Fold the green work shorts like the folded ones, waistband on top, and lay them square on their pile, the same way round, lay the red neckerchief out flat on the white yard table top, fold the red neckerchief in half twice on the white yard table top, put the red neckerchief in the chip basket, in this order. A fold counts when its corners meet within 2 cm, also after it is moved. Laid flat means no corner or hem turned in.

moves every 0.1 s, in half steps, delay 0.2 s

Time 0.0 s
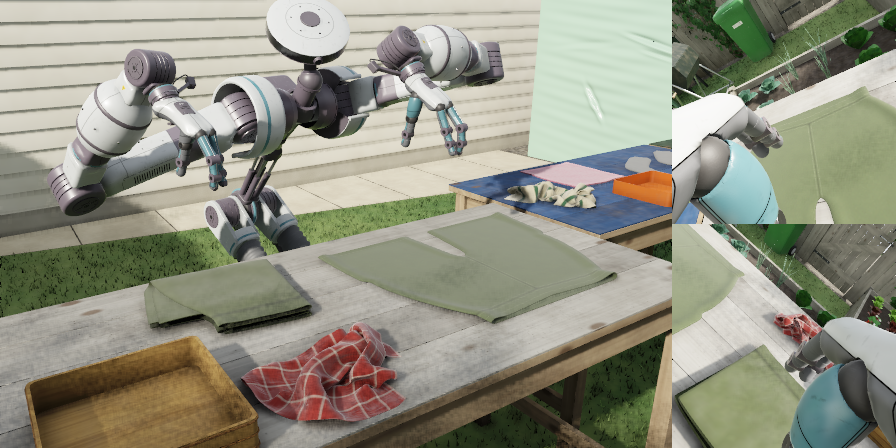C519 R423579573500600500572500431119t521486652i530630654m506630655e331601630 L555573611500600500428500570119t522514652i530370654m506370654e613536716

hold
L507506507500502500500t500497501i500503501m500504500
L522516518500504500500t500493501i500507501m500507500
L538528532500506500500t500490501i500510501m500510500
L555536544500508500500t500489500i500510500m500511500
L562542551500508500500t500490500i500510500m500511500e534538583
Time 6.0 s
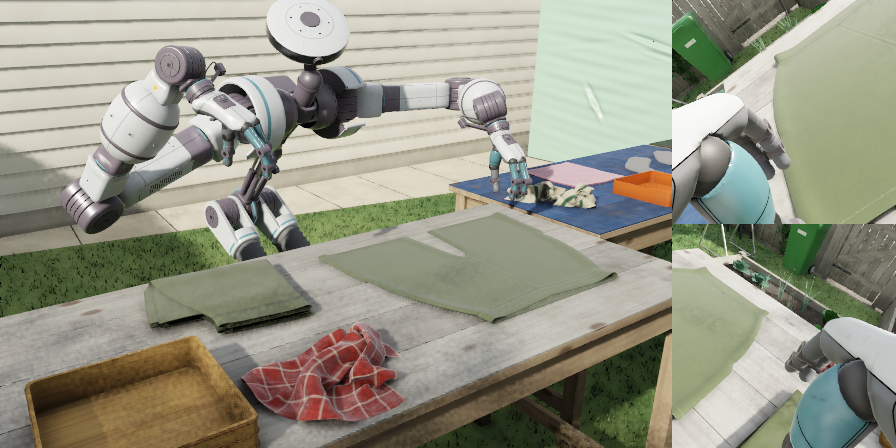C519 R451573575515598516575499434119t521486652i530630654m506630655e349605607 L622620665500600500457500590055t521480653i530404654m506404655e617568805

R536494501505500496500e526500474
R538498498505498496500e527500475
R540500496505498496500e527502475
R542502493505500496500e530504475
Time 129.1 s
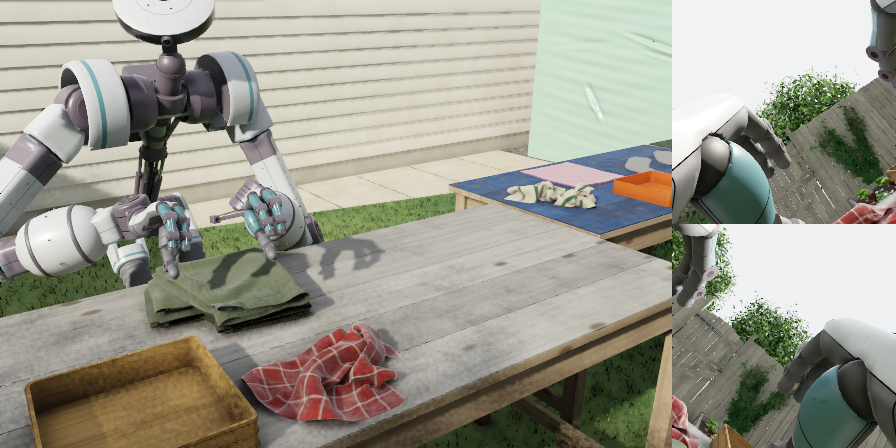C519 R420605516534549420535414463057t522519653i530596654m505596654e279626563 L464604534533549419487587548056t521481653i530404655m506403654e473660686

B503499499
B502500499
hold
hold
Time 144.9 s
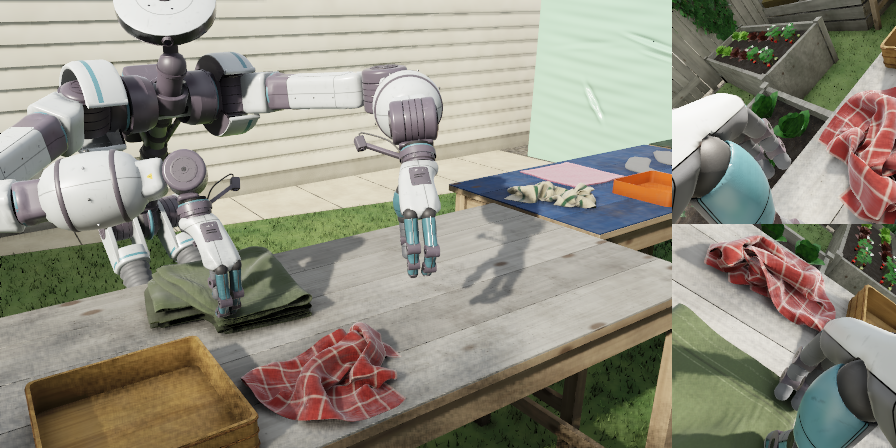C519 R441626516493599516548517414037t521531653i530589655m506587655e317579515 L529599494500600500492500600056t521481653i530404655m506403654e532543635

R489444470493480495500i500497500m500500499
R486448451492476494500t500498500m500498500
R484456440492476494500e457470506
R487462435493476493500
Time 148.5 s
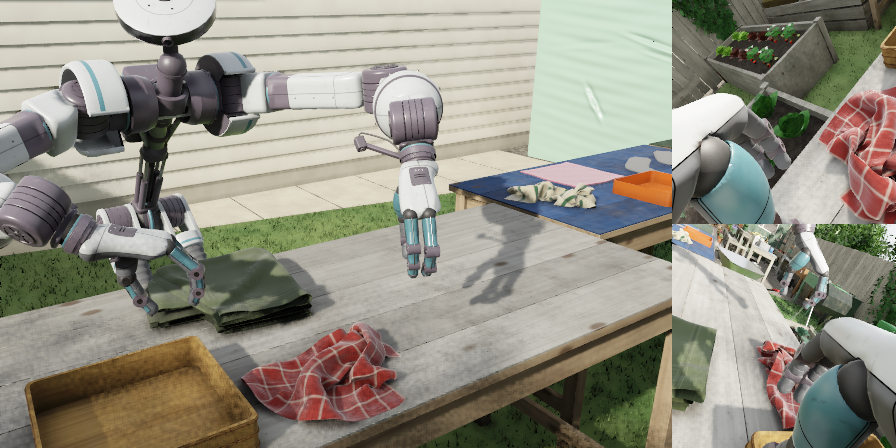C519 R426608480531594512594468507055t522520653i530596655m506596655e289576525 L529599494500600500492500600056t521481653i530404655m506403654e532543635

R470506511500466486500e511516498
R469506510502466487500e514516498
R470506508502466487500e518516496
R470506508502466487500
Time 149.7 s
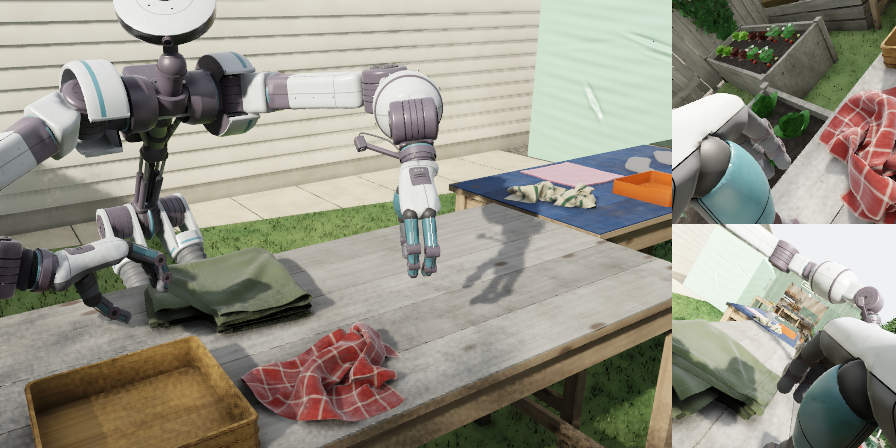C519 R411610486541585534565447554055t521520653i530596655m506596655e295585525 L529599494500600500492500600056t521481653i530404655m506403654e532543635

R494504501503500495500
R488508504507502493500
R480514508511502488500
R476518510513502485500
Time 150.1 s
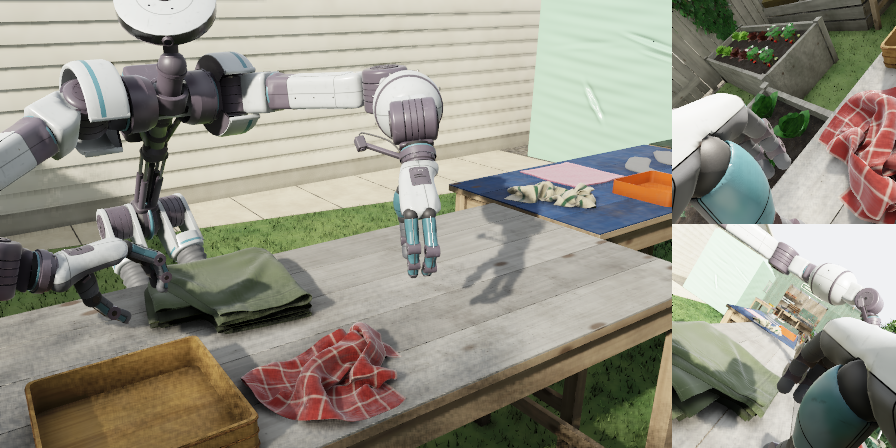C519 R410610486542584535564445554055t521520653i530596655m506596655e294585525 L529599494500600500492500600056t521481653i530404655m506403654e532543635

R475520511514502483500
R475520511514502483500
R476520513513502482500e481534523
R476520510513502482500e488548528
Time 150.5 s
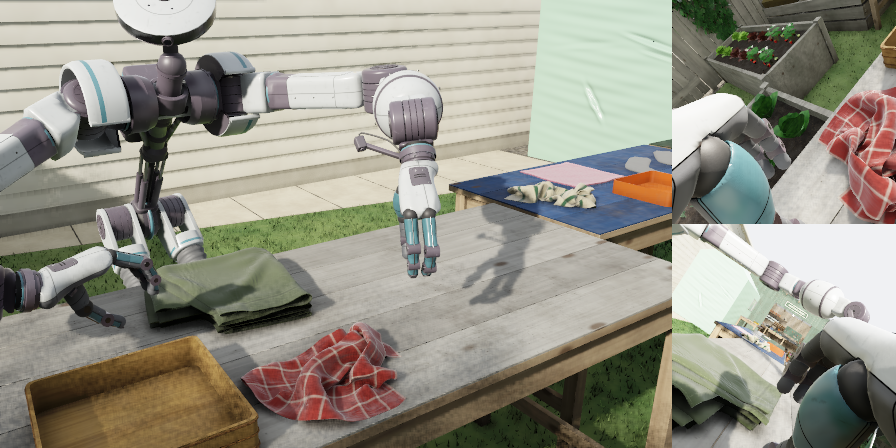C519 R406613488551576541559435547055t521520653i530596655m506596655e290588529 L529599494500600500492500600056t521481653i530404655m506403654e532543635

R475520511514502483500e491554530
R476518510514502483500e492552531
R477520511513502485500e495546528
R481516509512502486500e497540525
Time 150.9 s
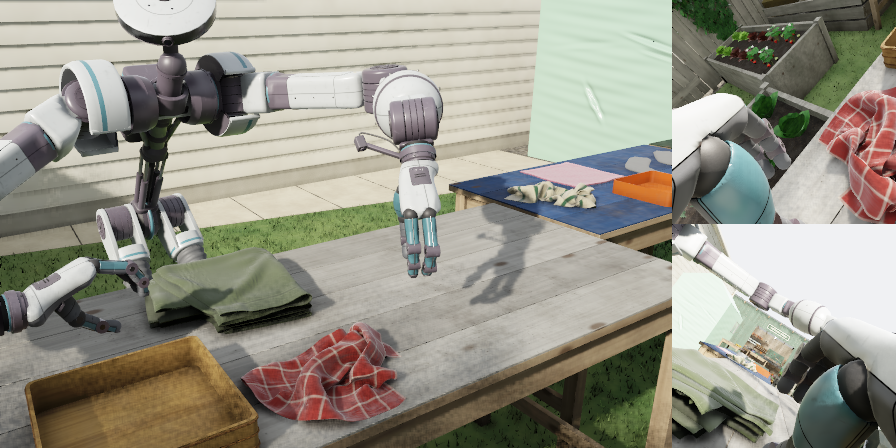C519 R401616490560565546551424540055t522520653i530596655m506596655e287596534 L529599494500600500492500600056t521481653i530404655m506403654e532543635

R487512508510502490500e499532519
R491510506507500493500e501528516
R498506503503500495500
R500502500
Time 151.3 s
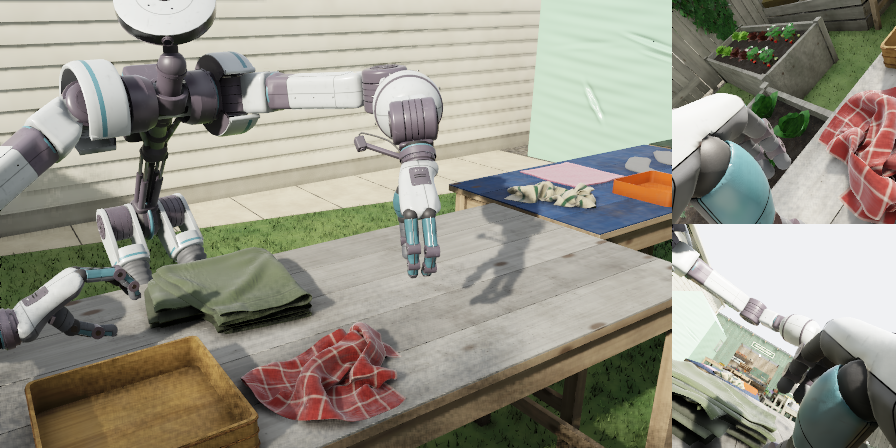C519 R398619492567556550545417533055t521520653i530596655m506596655e286604539 L529600494500600500492500600056t521481653i530404655m506403654e532543635

R500500500
hold
hold
R502500511498498503500t500496500i500503500m500504500
R504498522497498505500t500493500i500507500m500507500e491504509
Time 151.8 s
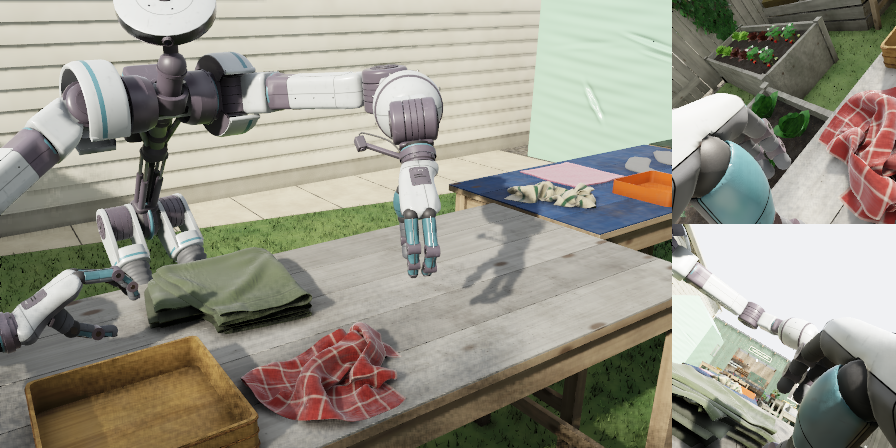C519 R398619492567554550543416532055t521520653i530596655m506596655e286607540 L529599494500600500492500600056t521481653i530404655m506403654e532543635

R505494535494498508500t500490500i500510500m500510500e487510515
R505494541492496511500t500489500i500511500m500511500e487514518
R506494543489496512500t500489500i500511500m500511500e486512517
R508496545489496512500t500492500e484502513
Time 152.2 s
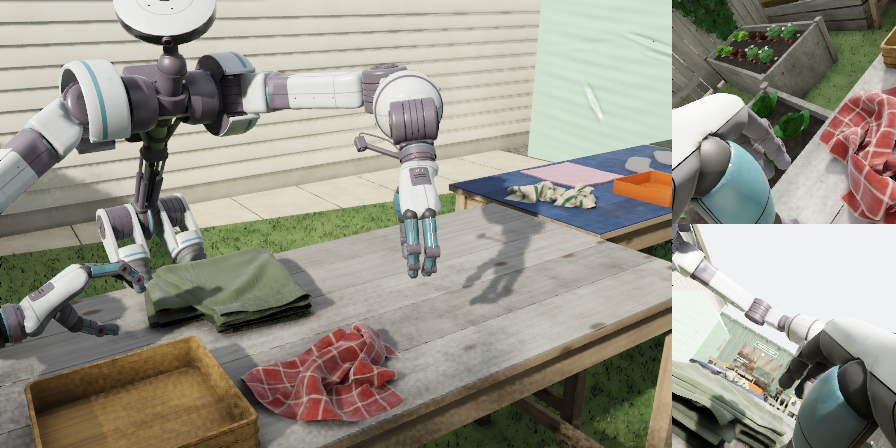C519 R398619497564559549547419535071t521512653i530604655m506604655e284607542 L529600494500600500492500600056t521481653i530404655m506403654e532543635

R508496547489496512500e478486507
R508494547489494512500
R509496546490494515500
R512496543488494516500
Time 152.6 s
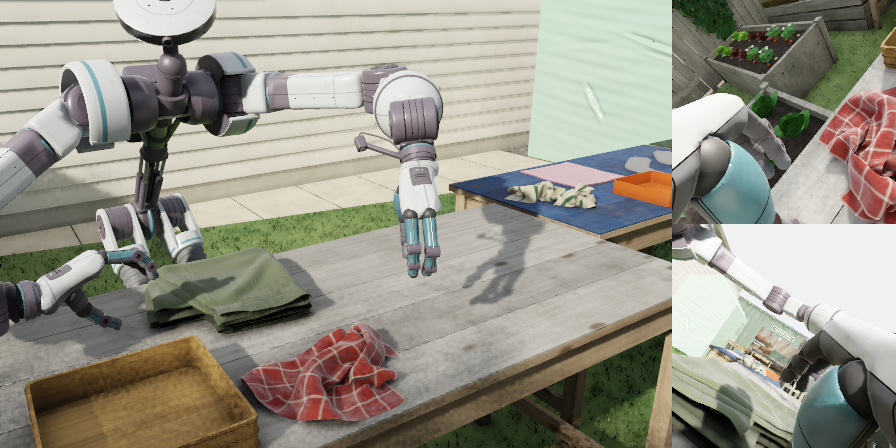C519 R400618506557568546552427543089t521503653i530613655m506613655e281607544 L529599494500600500492500600056t521481653i530404655m506403654e532543635

R514496539487494515500
R518498537489496512500
R522504535494498508500
R523510533e503502500
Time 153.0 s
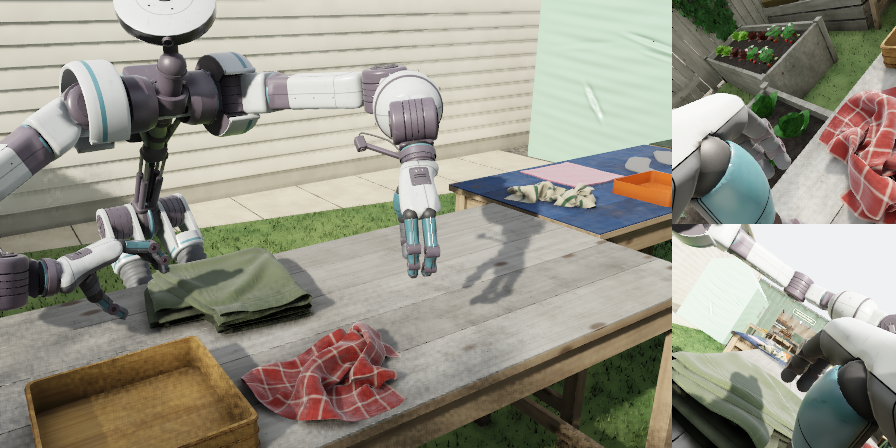C519 R402618515547577542558437551090t521503653i530613655m506613655e278603543 L529599494500600500492500600056t521481653i530404655m506403654e532543635

R521514529e503506502
R517518524e502510504
R513518516e502510504
R507514510
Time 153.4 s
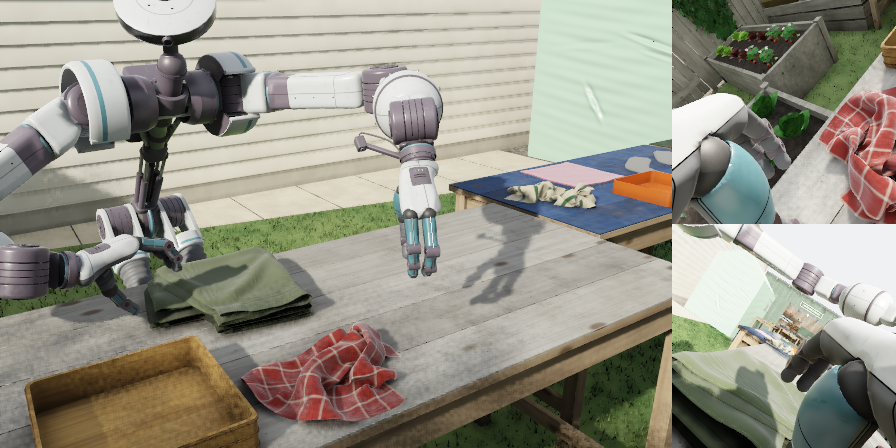C519 R406620521545579541559439553090t521503653i530613655m506613655e278602543 L529599494500600500492500600056t521481653i530404655m506403654e532543635

R503506502
R502504501
hold
hold
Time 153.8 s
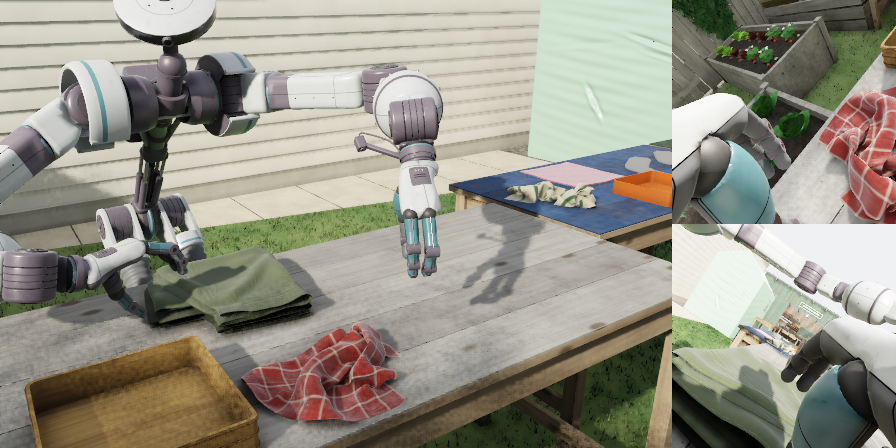C519 R408623523545579541559439552090t521503653i530613655m506613655e278604544 L529599494500600500492500600056t521481653i530404655m506403654e532543635

hold
R502500501
R503502502
R505504506498500499500
R507504507
R510504507
R500500500t500504501
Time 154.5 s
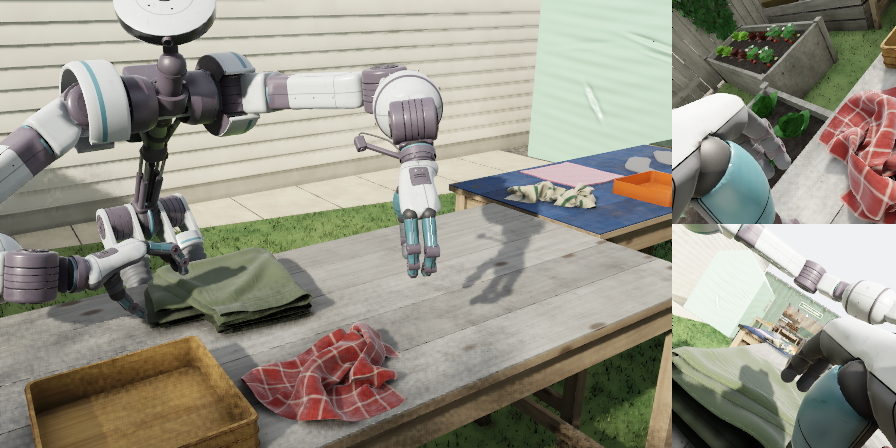C519 R408623523545579541559439553092t522501653i530613655m506613655e278604544 L529599494500600500492500600056t521481653i530404655m506403654e532543635

R498502499
Rt500505501
hold
hold
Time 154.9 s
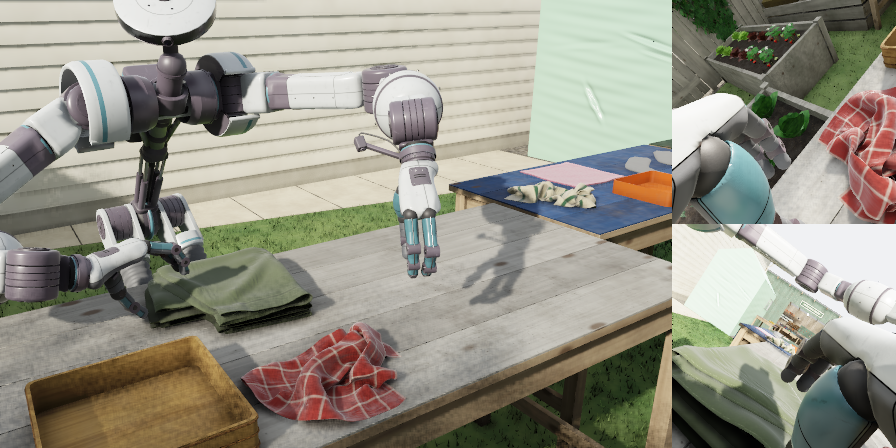C519 R408623524545580540559439553091t522502653i530613655m506613655e278604544 L529600494500600500492500600056t521481653i530404655m506403654e532543635

hold
R502502501t499504500
R499500502501500498500
R497498505502498497500
R497494508
R499492509
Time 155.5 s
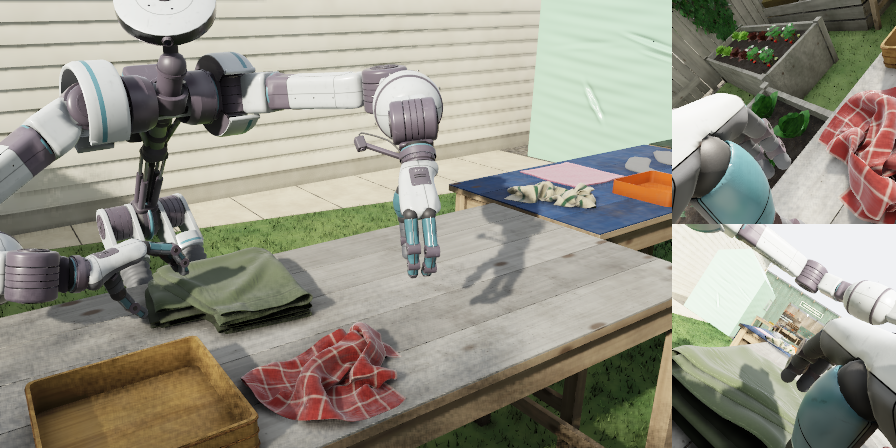C519 R408623524546579540559439553090t521503653i530613655m506613655e278604544 L529599494500600500492500600056t521481653i530404655m506403654e532543635

R502494511
R504496512t500501500
R506498512t500499500
R499502494t501499500
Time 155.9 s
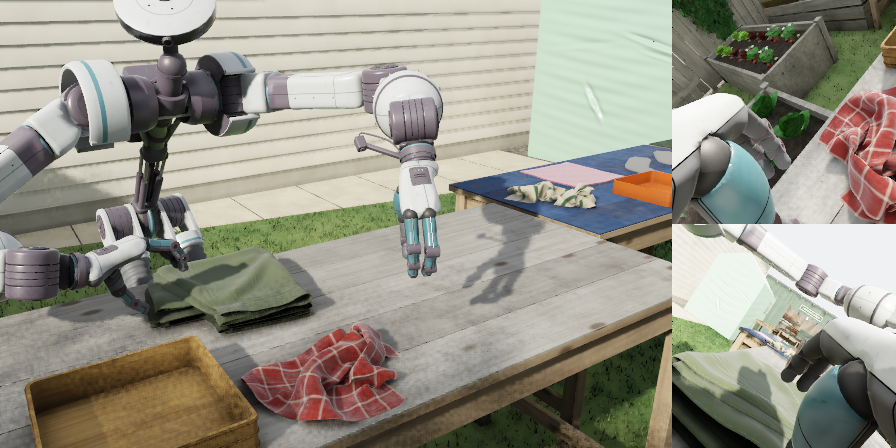C519 R408622526546579541558438553088t521504653i530613655m506613655e277604545 L529599494500600500492500600056t521481653i530404655m506403654e532543635

hold
Rt501500500
hold
hold
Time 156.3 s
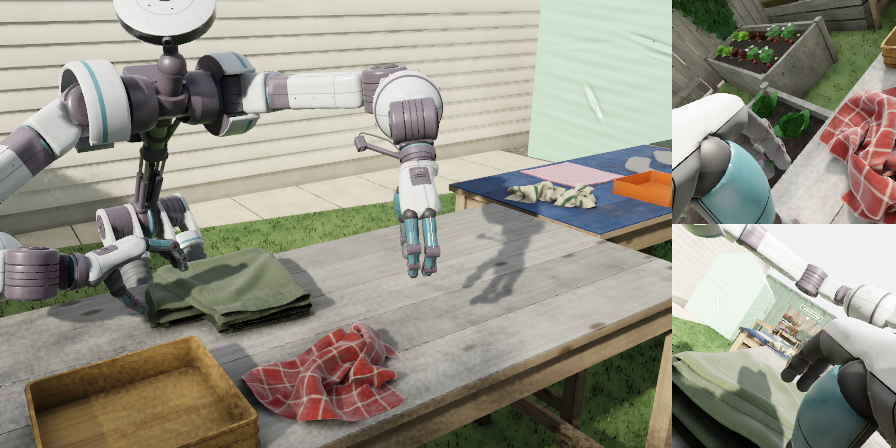C519 R408622525546578541558438553090t521503653i530613655m506613655e277604545 L529600494500600500492500600056t521481653i530404655m506403654e532543635

hold
R500500503
R502498504
R504496508499502502500
R506496509
R507496510
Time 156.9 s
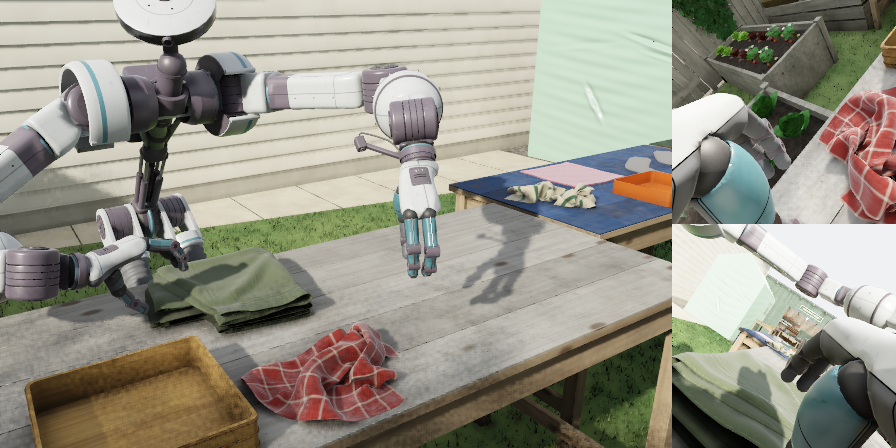C519 R408622526546578542558438553090t521503653i530613655m506613655e277604545 L529599494500600500492500600056t521481653i530404655m506403654e532543635

R510498507
R513500506
R512502504
R513500506
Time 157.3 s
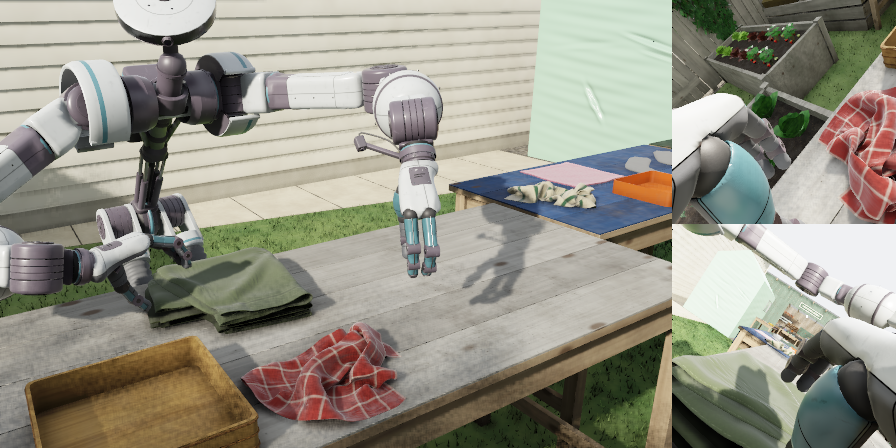C519 R409621527546579541559439553090t522503653i530613655m506613655e277604545 L529599494500600500492500600056t521481653i530404655m506403654e532543635

R511498505
R509494504t499499500
R508490503
R507488505
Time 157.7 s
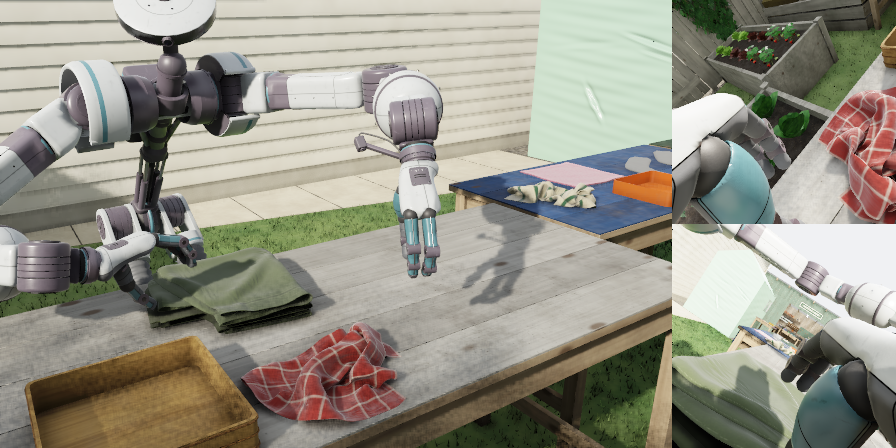C519 R411621528546579541559439553089t522503653i530613655m506613655e279605544 L529600494500600500492500600056t521481653i530404655m506403654e532543635

R505490506
R505490503
R505490503
R505488503
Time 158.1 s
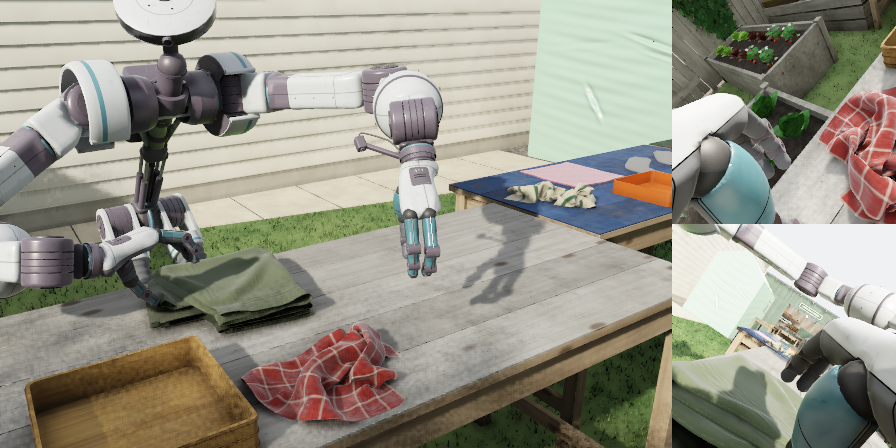C519 R413619529546579541559439553090t521502653i530613655m506613655e280606544 L529599494500600500492500600056t521481653i530404655m506403654e532543635

R504490505
R505488503e499490494
R505490503e499492494
R507490505
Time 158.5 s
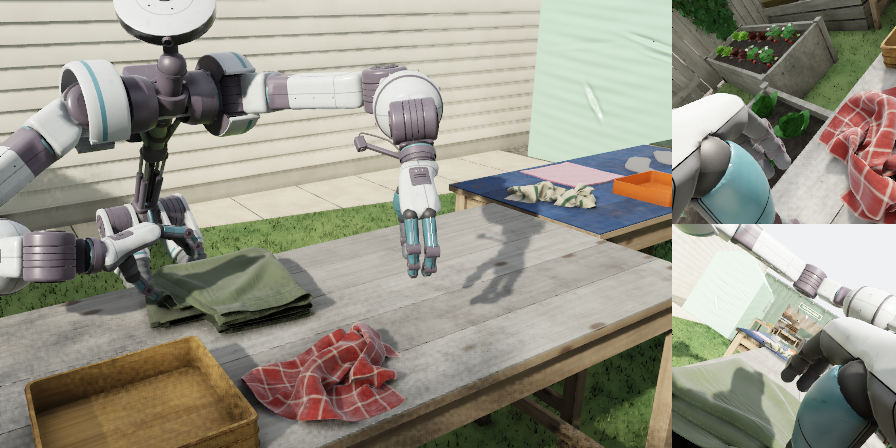C519 R414617530546579541559439553090t521502653i530613655m506613655e280605543 L529599494500600500492500600056t521481653i530404655m506403654e532543635

R505492506
R505490506
R505492506
R505494506
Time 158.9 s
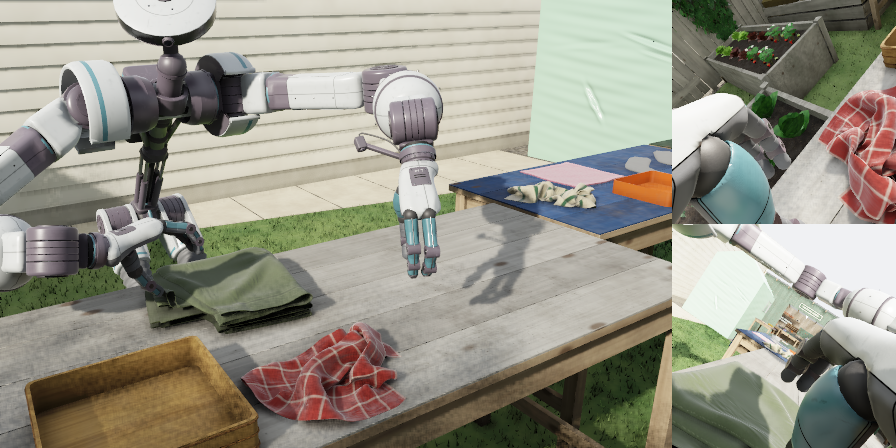C519 R415615531546579541559439553090t521502653i530613655m506613655e280604542 L529600494500600500492500600056t521481653i530404655m506403654e532543635

R505496503
R502496501
hold
hold
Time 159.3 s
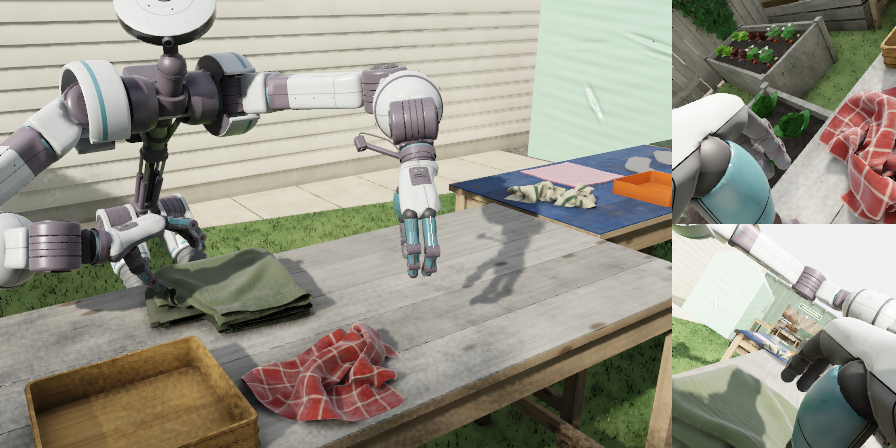C519 R416614532546579541559439553090t521502653i530613655m506613655e281604542 L529599494500600500492500600056t521481653i530404655m506403654e532543635

hold
R502502501
R500506503
R501510506
R500510507
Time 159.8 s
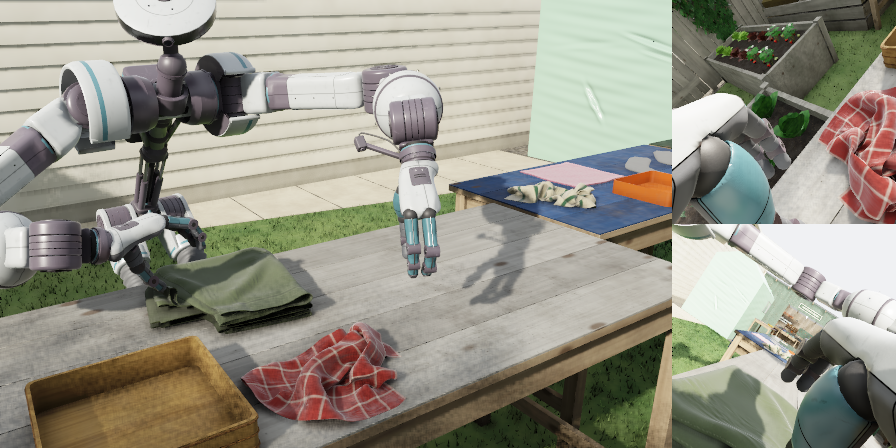C519 R416614532546579541559439553090t521502653i530613655m506613655e281604542 L529599494500600500492500600056t521481653i530404655m506403654e532543635

R500510507
R501510506
R501512506
R501512506
